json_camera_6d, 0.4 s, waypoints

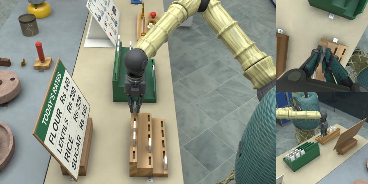R -13 56 1239, -2 74 68, 100 2 1, 12. Camera 1027, 2 -73 -68
{"arm": {"position": [-0.013, 0.056, 1.239], "rotation": [0.004, -0.675, 0.737, 1.000, 0.015, 0.008], "gripper": 0.012}}

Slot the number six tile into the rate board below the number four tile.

{"arm": {"position": [-0.012, 0.053, 1.234], "rotation": [0.004, -0.672, 0.741, 1.000, 0.011, 0.004], "gripper": 0.000}}
